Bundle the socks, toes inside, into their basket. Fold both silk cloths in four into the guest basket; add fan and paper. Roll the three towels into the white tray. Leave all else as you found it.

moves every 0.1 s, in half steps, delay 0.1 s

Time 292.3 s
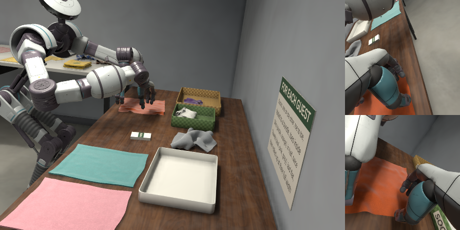C521 R478640673506599514544485588050t521523653i530593654m506593654e370615590 L442641686498599515482485597050t521477653i530407655m506407655e446618812

R494486499494524502500 L524484545493472498500
R494484499494524502500e490476487 L524484545494470499500
R494484499494524502500 L523484543494472499500e492492549
R494484499494524502500 L522486546496472498500
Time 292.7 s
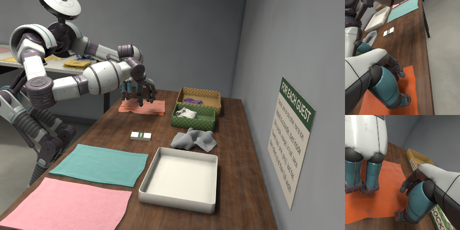C521 R478638672506599509557489581050t521523653i530593654m506593654e368612588 L446638693497599510465490593050t521477653i530407655m506407655e445619820

R496486498495524504500 L522484546495472496500
R496490501495524504500 L523490543496470498500
R495494504497524502500 L525496539499470498500
R494498505498524501500 L524498537499468498500
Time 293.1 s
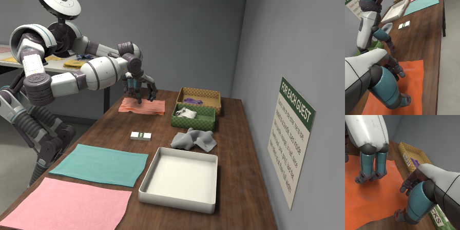C521 R476635672504600504572494569050t521523653i530593654m506593654e367609587 L451635703496600505444494582050t521477653i530407655m506407655e442618831

R494498502498524501500 L523498540499468498500
R492496503498526501500 L522496539500470497500
R494494505498526501500 L525496539500470497500
R494496505498524504500 L524496537500468497500
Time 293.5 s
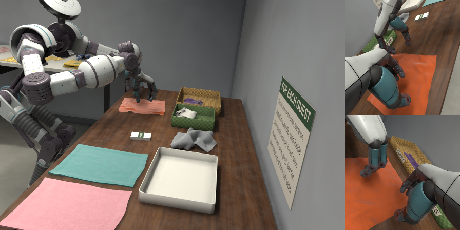C521 R475634672504600503582495557050t521523653i530593654m506593654e366608586 L455635710496600503429495570050t521477653i530407655m506407655e441618835

R494496502498524504500 L523496540500468497500
R494496502497524502500 L523498540500468497500e494492522
R492496503498524501500 L523498540499470498500
R494496505498524501500 L524496537498470497500
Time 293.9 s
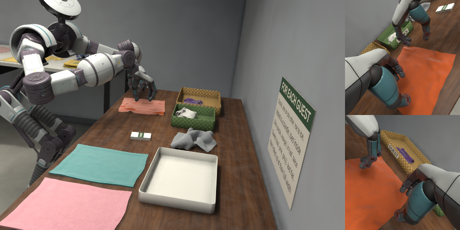C521 R474634673502600501591498542050t521523653i530593654m506593654e367607586 L460634718497600502415497552050t521477653i530407655m506407655e439617840

R495498504498524504500 L522496539500468497500
R494498505498524504500e514492505 L524498537500468497500
R494498505498524504500 L522498536500468497500
R495498504498520501500 L518498527500472497500
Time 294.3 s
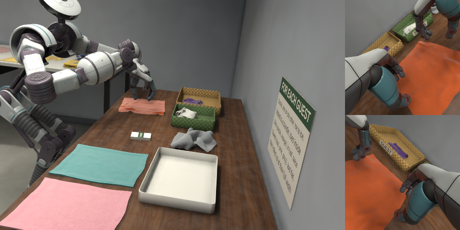C521 R472633674500600501597500523050t521523653i530593654m506593654e370607587 L466633727499600500404499529050t521477653i530407655m506407655e437617844

R496498505499516498500 L512498519502474499500
R497500502500514500500 L510500510501474502500e509490486
R497500502500514500500 L509500508501474502500e511476491
R496500505498514501500 L510500510502474499500e514460495
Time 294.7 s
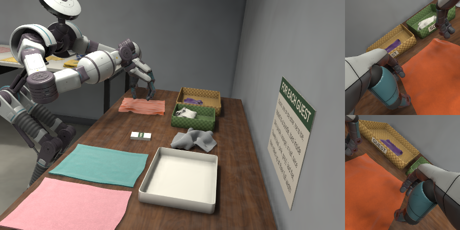C521 R472633674499600500599500511050t521523653i530593654m506593654e371607588 L468633730499600499401499510050t521477653i530407655m506407655e439615842

R495500506500514500500 L509500511502476499500e513456497
L505500506500484500500e509470498
R500500500500504500500
hold
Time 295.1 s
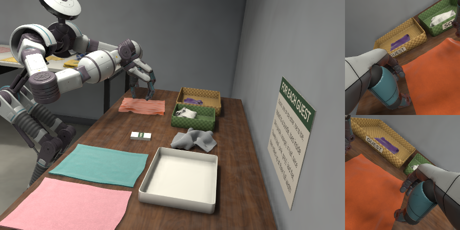C521 R471633675499600501600500504050t521523653i530593654m506593654e372607589 L470633732499600500400499496050t521477653i530407655m506407655e440610842

hold
R500510500 L503510498e501494502
R502520499500502500500 L505520496502502499500e501488504
R502526499 L506524495e500486507
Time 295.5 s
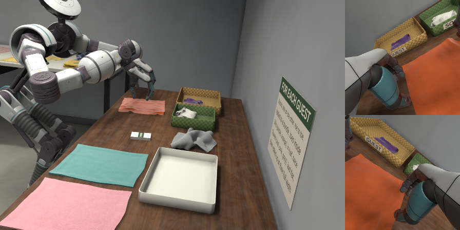C521 R471633675499600500600501503050t521523653i530593654m506593654e372607589 L470633732499600500400499496050t521477653i530407655m506407655e440609842

R504524499500502500500 L506522495500504500500e499488508
R503524500 L506524495e499496508
R503524500500502500500 L505526496
R502524499500504500500 L505524496500502500500
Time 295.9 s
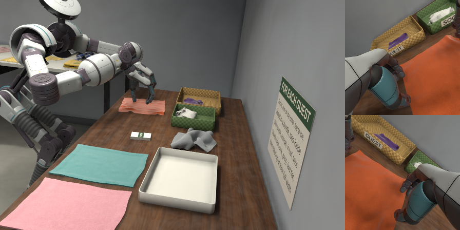C521 R472639675499600500600501502050t521523653i530593654m506593654e372610589 L471639731499600500400499499050t521477653i530407655m506407655e440607843

R503524498 L504524495
R502520499 L502520496
R500516500 L502516499
R500514500 L501514502
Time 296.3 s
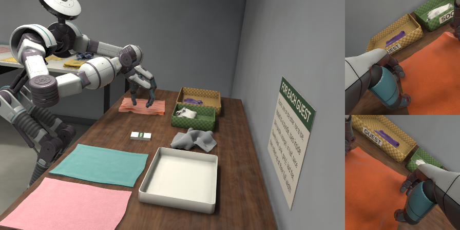C521 R472643675499600500600501500050t521523653i530593654m506593654e371612589 L472643730499600501400499499050t521477653i530407655m506407655e440610843

R500514500 L501514502
R500514500 L500514500
R500514500 L500514500
R500514500 L500514500
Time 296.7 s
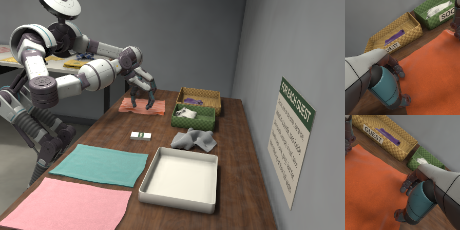C521 R472646675499600500600501500050t521523653i530593654m506593654e371613589 L472646730499600501400499499050t521477653i530407655m506407655e439611843

R500512500 L500512500
hold
hold
hold
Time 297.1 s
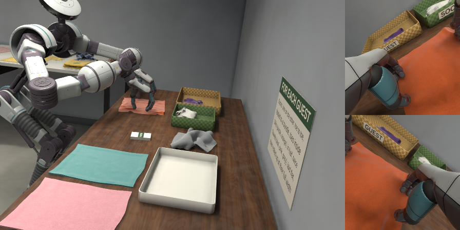C521 R472648675499600500600501500050t521523653i530593654m506593654e370614589 L472648730499600500400499499050t521477653i530407655m506407655e439612844

R500508500 L500508500
R500514500 L500514500
R500518500 L500520500
R500514500 L500516500
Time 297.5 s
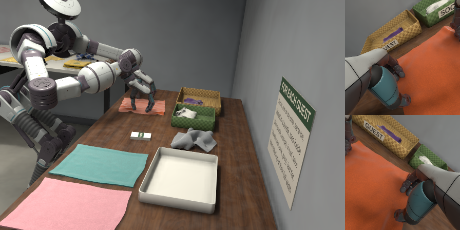C521 R472650675499600500600501500050t521523653i530593654m506593654e370614590 L472650730499600500400499499050t521477653i530407655m506407655e439613844

R500508500 L500512500
hold
R500506500
hold
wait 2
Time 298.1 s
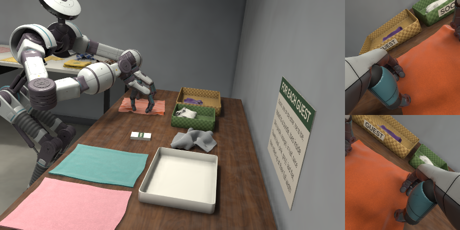C521 R472651675500600500600500500050t521523653i530593655m506593654e369615590 L472651730500600500400500499050t521477653i530407654m506407654e438614844

R500508500i500500501 Lt501501500
Rm500500501
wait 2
Ri500501500
Rt500502500i500497500m500498500 Lt500498500i500501500m500502500
Rt500505500i500494500m500494500 Lt500495500i500505500m500505500
hold
Rt500504500i500493499m500494499 Lt500495500m500505500
Rt500504500i500493499m500494499 Lt500496500i500505500m500505500
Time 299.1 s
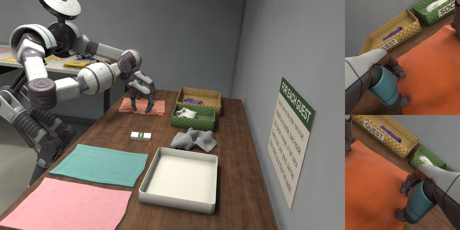C521 R472651675500600500600500500042t521527653i530590655m506588655e369615589 L472651730500600500400500499043t521474653i530410655m506411654e438614844

Ri500493500m500495500 Lt500496500i500505500m500505500
Rt500503500m500496500 L500506500500502500500t500496500i500505500m500505500
Rt500504500i500496500m500496500 Lt500496500i500505500m500505500
Rt500504500i500494500m500495500 Lt500495500i500505500m500505500
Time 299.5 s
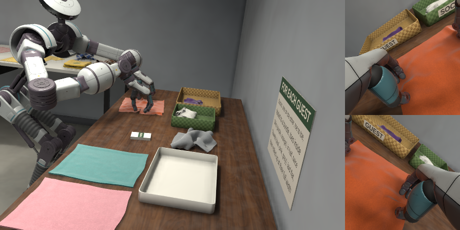C521 R472651675500600500600500500033t521530653i530583655m506582654e369615589 L472651730500600500400500500035t522471653i530414655m506417654e438614844

Rt500504500i500494500 Lt500495500i500505500m500505500
Rt500505500i500494500m500496500 Lt500495500i500506500m500505500
Rt500505500i500493499m500495500 Lt500495500i500506500m500505500
Rt500504500i500493499m500495500 Lt500494500i500506500m500505500
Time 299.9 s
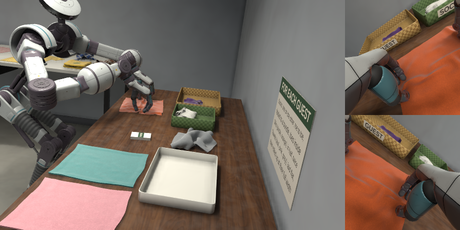C521 R472651675500600501600500500023t521535653i530578655m506577654e369615589 L472651730500600500400500500024t521466654i530420655m506423655e438614844

Rt500504500i500494500m500495500 Lt500494500i500506500m500505500
R500508500498500501500t500504500i500496500m500495500 Lt500494500i500507500m500505500
Rt500505500i500496500m500495500 Lt500494500i500507500m500505500
Rt500505500i500495500m500495500 Lt500494500i500507500m500505500
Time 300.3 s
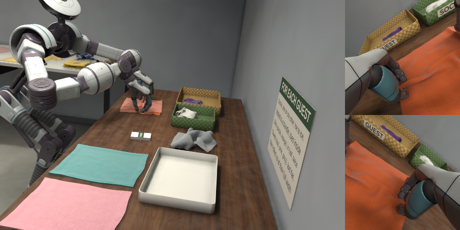C521 R472651675500600500600500500012t521539653i530572655m506571654e370615590 L472651730500600500400500500012t521460654i530426655m506429655e438614844

Rt500506500i500495500m500495500 Lt500494500i500508499m500505500
Rt500506500i500495500m500495500 Lt500494500i500509499m500505500
Rt500506500i500494500m500495500 Lt500494500i500508499m500506500
Rt500507499i500494499m500494499 Lt500493499i500506499
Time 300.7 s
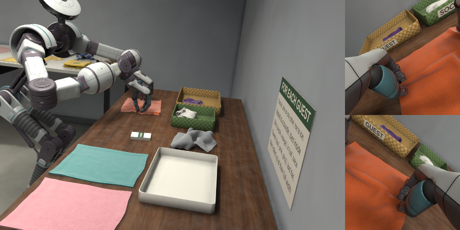C521 R472651675499600500600501500004t521542654i530567655m506566655e370615590 L472651730500600500400500500000t522454654i530433655m506434655e438614844

Rt500508499i500495499 Lt500494498m500502499
Rt500508499 Lt501487496i499510497m500505498
Rt501508498i500496499 Lt501481494i499513495m500506497
R504510499t501514496i499491497m501496499 Lt501480494i499514495m501507497
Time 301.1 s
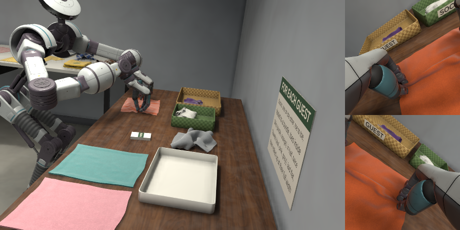C521 R472651675499600500600501500000t521545654i530563655m506562655e370615590 L472651730500600500400500500000t522454654i530435656m506436655e438614844

Rt502519493i499487495m501494497 Lm501506497
Rt502519494
R502510499
hold
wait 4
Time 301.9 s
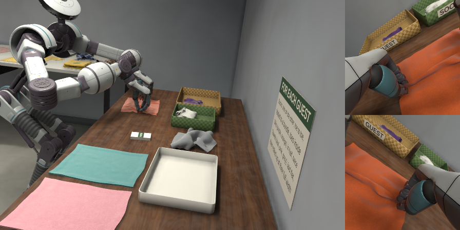C521 R472651675499600500600501500000t521545654i530562655m506560654e370615590 L472651730500600500400500500000t522454655i530435656m506437655e438614844

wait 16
R502506499e498494497 L500504500
R499502498 L500500500
R499498498 L500496500
R497494500 L500492500e503490500
R497490500 L499490498e504488499
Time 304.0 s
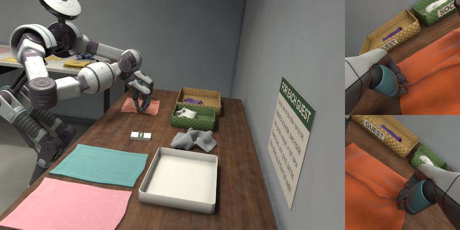C521 R472650675499600500600501500000t521545654i530562655m506560654e370614589 L472651730500600500400500500000t522454655i530435656m506437655e438613844

R497488500 L497488500
R496484501 L496484501
R491478502 L496476501
R490474503 L496472501
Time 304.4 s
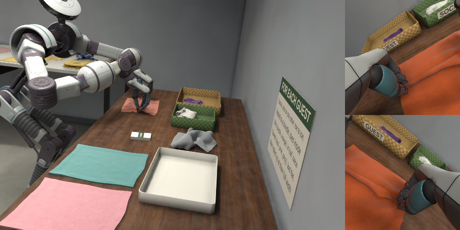C521 R471648675499600500600501500000t521545654i530562655m506560654e370613589 L471648730500600500400500500000t522454655i530435656m506437655e439611844

R490472503 L496472501
R491472502 L496474501
R491474502 L496476501
R493484500 L497484500
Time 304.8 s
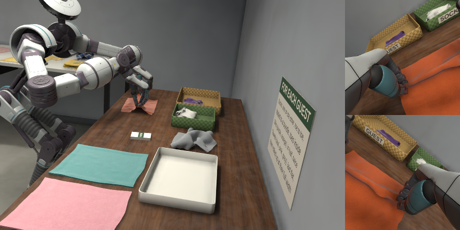C521 R469643675500600500600500500000t521545654i530562655m506560654e370611589 L471643730500600500400500500000t522454655i530435656m506437655e440610844

hold
hold
hold
hold
R494492502500502500500 L496492501
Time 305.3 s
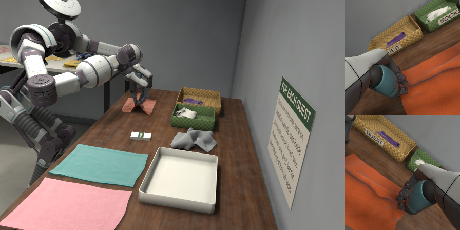C521 R468641675499600500600501500000t521545654i530562655m506560654e370611588 L470641730500600500400500500000t522454655i530435656m506437655e440609843

R488482501500504500500 L492482503500504500500
R484476502500504500500 L490476503e500482507
R482476503500504500500 L491476504500504500500
R482476503500506500500 L490478503500506500500
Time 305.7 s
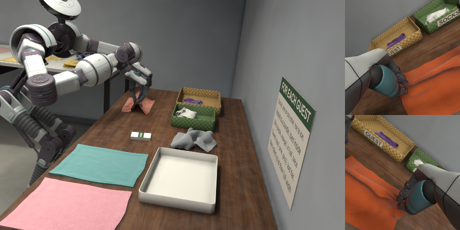C521 R466637676499600500600501498000t521545654i530562655m506560654e370609588 L469637731500600500400500502000t522454655i530435656m506437655e440606844

R484478502500506500500 L490478503500506500500
R484478502500504500500 L490478503500506500500
R484478502500504500500 L491478504
R484476502500506500500e502484496 L491478504500504500500
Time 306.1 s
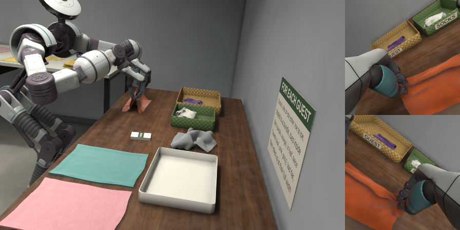C521 R462632676500600500600500494000t521545654i530562655m506560654e369607587 L467633732500600500400500506000t522454655i530435656m506437655e440604846

R484478502 L490476503500504500500
R481480502500504500500 L488478504500506500500
R480482503500504500500 L487482503
R478482504498504501500 L485484504500504500500
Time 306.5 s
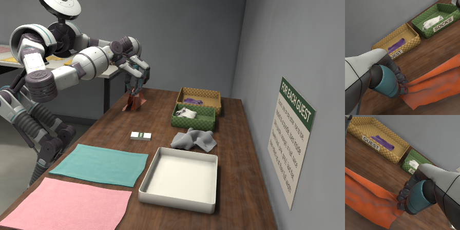C521 R459628677500600500600500491000t521545654i530562655m506560654e369605587 L464628732501600500400501510000t522454655i530435656m506437655e440602847

R478482504498504501500 L485484504
R480482503500504500500 L486482505501504502500e500484507
R480482503500504500500 L485482504501504502500
R478484504500504500500 L485482504500504500500
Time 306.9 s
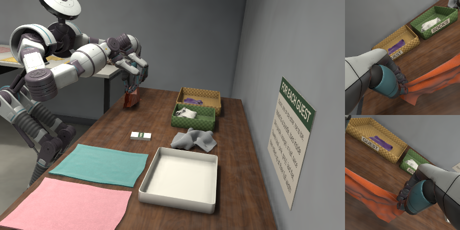C521 R454624678501600500599499488000t521545654i530562655m506560654e369603586 L462625733500600500401500512000t522454655i530435656m506437655e440600848

R478484504498504501500 L484484502500504500500
R478484504500504503500 L485484504500504500500e499482508
R480484503501504502500 L485484504500504500500e499472511
R487488500 L490490503e499478508
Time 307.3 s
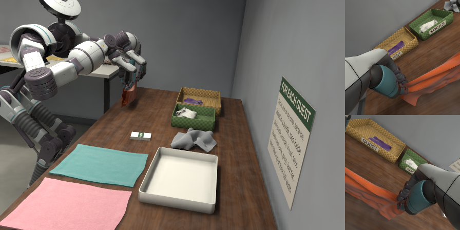C521 R450621678500600500599500485000t521545654i530562655m506560654e369602586 L458621734501600500401501515000t522454655i530435656m506437655e440596849

R494496499
R500500500498500501500
L503500500
hold
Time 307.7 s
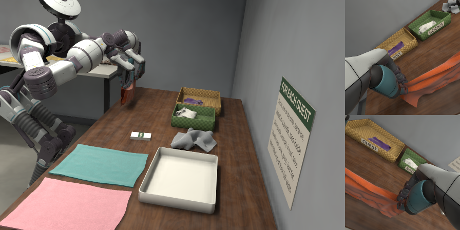C521 R448620678500600500599500484000t521545654i530562655m506560654e369602586 L457620734501600500401501515000t522454655i530435656m506437655e440595849

hold
hold
hold
hold
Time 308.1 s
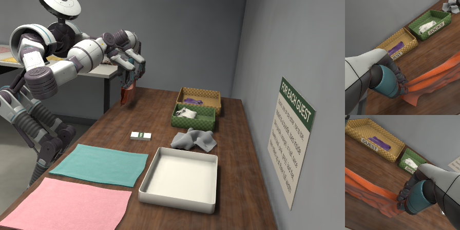C521 R448620679500600500599500484000t521545654i530562655m506560654e370602586 L457620734501600500401501515000t522454655i530435656m506437655e440595849

R504510499 L504510499500500503500
R509522498500500503500 L509522498501500504500
R512528499501500504500 L512528499501500504500
R512528499502500506500 L512528499501500504500
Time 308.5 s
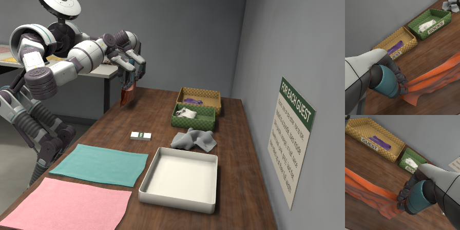C521 R450623678498600500599501484000t521545654i530562655m506560654e370603587 L458623734499600501401498515000t522454655i530435656m506437655e439597849

R516524498502500506500 L516524498499500506500
R520520497502500506500 L520520497500500507500
R525516496501500504500 L526518498500500507500
R526518495499500506500e512500506 L528518497500500507500
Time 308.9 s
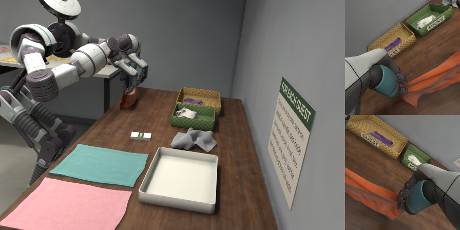C521 R452627678495600501599505484000t521545654i530562655m506560654e371605587 L461627733495600501401495515000t522454655i530435656m506437655e439599849

R526518495500500507500 L525518496
R525516496502500506500 L525516496501500504500
R525518496502500506500 L525516496502500506500e504498495
R525518496499500506500 L526516495500500507500
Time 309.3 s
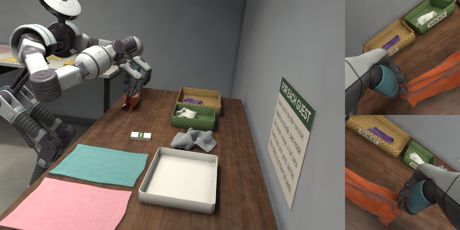C521 R458631677490599502598511485000t521545654i530562655m506560654e374606589 L467631733490599502402490515000t522454655i530435656m506437655e440601848

R525518496499500506500 L525518496499500506500
R525518496501500504500 L526518498499500506500
R525518496502500506500 L526518498502500506500
R526518495502500506500 L525516496502500506500
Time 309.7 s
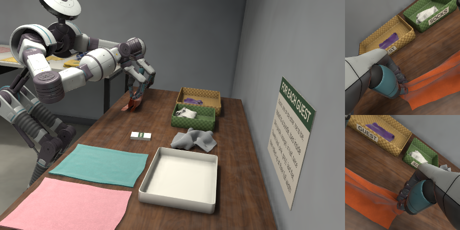C521 R463635676485599502598515485000t521545654i530562655m506560654e377608591 L472635732485599502402485515000t522454655i530435656m506437655e440602846

R526516495500500507500 L525518496500500507500
R526518495500500507500 L526518495499500506500
R528516497500500507500 L528518497500500507500
R526518495500500507500 L528518497500500507500
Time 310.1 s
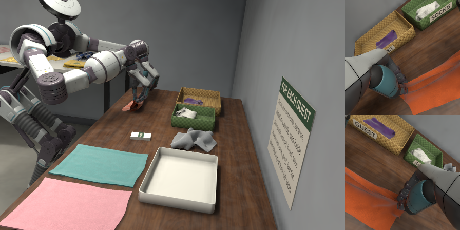C521 R468638675480598503597521485000t521545654i530562655m506560654e380609594 L477638731480598503403480515000t522454655i530435656m506437655e441604844

R525516496500500507500 L526516495500500507500
R525518496502500506500 L525516496500500507500
R528518497502500506500e516500511 L526516498502500506500
R528518497500500507500 L528518497502500506500e506498488
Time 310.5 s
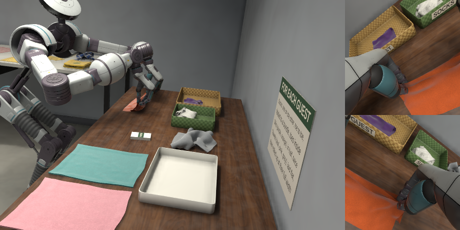C521 R473642675474597504595526485000t521545654i530562655m506560654e384610597 L482642730474597504405474515000t522454655i530435656m506437655e442605841

R528516497500500507500 L526518495500500507500
R525516496500500507500 L528516497500500507500
R524516495502500506500 L526516498500500507500
R525514496501500504500 L523512497499500506500
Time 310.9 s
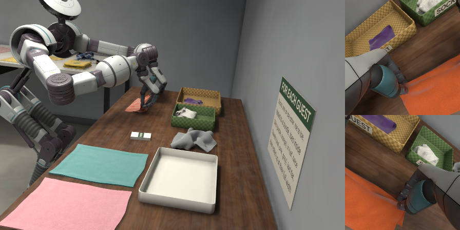C521 R478645674470595505594531485000t521545654i530562655m506560654e387610599 L487645729470595505406470515000t522454655i530435656m506437655e443605839

R525512496499500506500 L522512496501500504500
R523510497499500506500 L522512496501500504500
R522512496502500506500 L525512496502500506500
R522512496501500504500 L523512497502500506500
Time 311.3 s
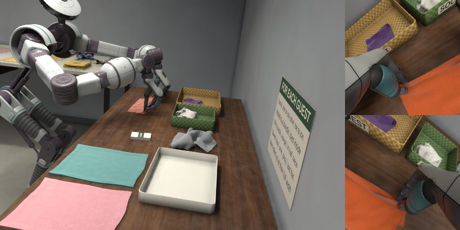C521 R483647673465594505592535486000t521546654i530562655m506560654e391611603 L492648729465594505408465515000t522454655i530435656m506437655e444606835

R515508496 L513506497
L504502499
R498500501500500500500
hold
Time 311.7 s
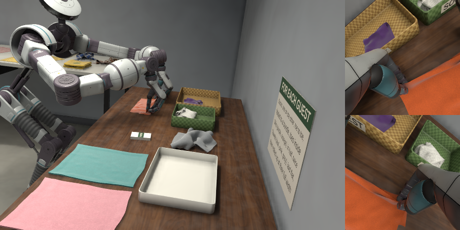C521 R486649673463593505592537486000t521546654i530562655m506560654e392612604 L494649728463593506408463514000t522454655i530435656m506437655e445606833

hold
Rt502518494i499489496
R500498500t502512496i500495498m500501499 Lt501487495i499507497m500501498
Rt501500498i500508500m499511500 L500498500t500500498i500493500m500491499
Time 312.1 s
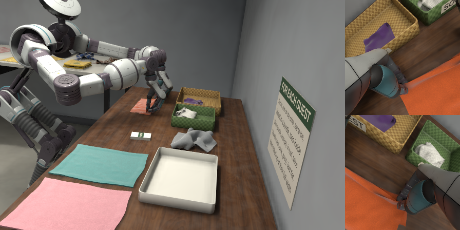C521 R485649673463593506592537486000t521545654i529562655m506560654e392612604 L494649728463593506408463514000t522454655i530435656m506437655e444606833

Rt501492499i500515501m500517501 Lt500509499i500488499m500488499
Rt500490499i500517500m500515500 Lt500511500i500484501m500485500
Ri500514500m500510501 Li500489499
Rt500496500i500505499m500504500 Li500496499
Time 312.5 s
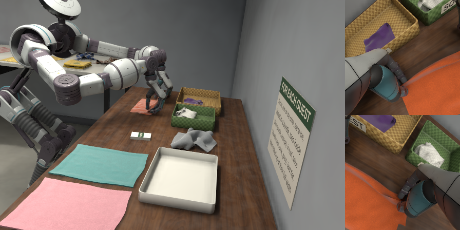C521 R485648673463593506592537486018t521538653i530577655m506576654e392612604 L494649728463593506408463514018t521461653i530422656m506424654e445606833

Lt500501500m500499500
hold
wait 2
R503496498 L503496500
R508490497 L507490502
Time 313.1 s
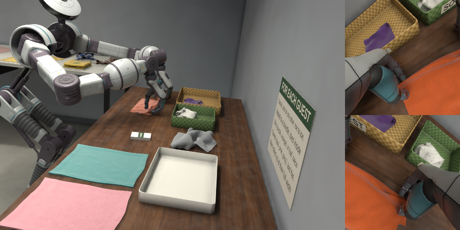C521 R485648673463593506592537486023t521536653i530579654m506579654e393611604 L494649728463593506408463514023t521464654i530421654m506421654e445606833

R509486496 L508486501
R508486497 L508486501
R508486497 L508488501
R506486498 L508486501499502498500
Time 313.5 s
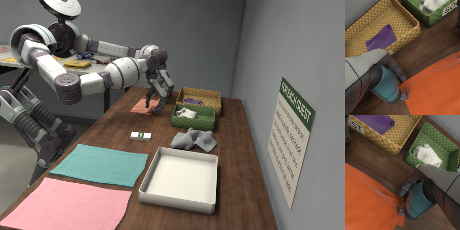C521 R487646672463593506592537486023t521536653i530579654m506579654e394610604 L496646728463593506408463514023t521464654i530421654m506421654e445605833

R496482498501492494500 L501482502497510492500
R484476499500482487500 L494476502495518486500e494488525
R474472499501476482500 L490472503493522485500e490488533
R473472501501474482500 L488470501493524485500
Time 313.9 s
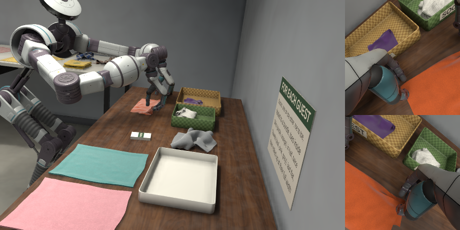C521 R487643672467594504594534491023t521536653i530579654m506579654e392609603 L497643729468595507408467521023t521464654i530421654m506421654e445604835

R474476502502474483500 L491474502493524485500
R477478503502476483500 L491476502492524483500
R476476501502476483500e458494469 L492476503492524483500
R474476499502476483500e458490469 L491474504493524485500
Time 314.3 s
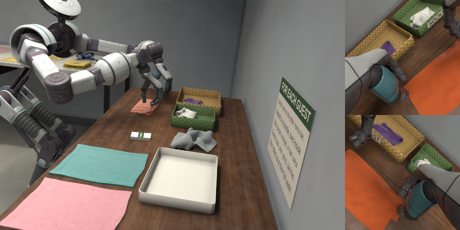C521 R482637672479598499597521509023t521536653i530579654m506579654e384609597 L495637729480598507410479538023t521464654i530421654m506421654e442602841

R474474499502476483500 L490474503493524485500
R477478500503478485500 L491476502493524485500
R487484500503486490500 L494486502496516491500
hold
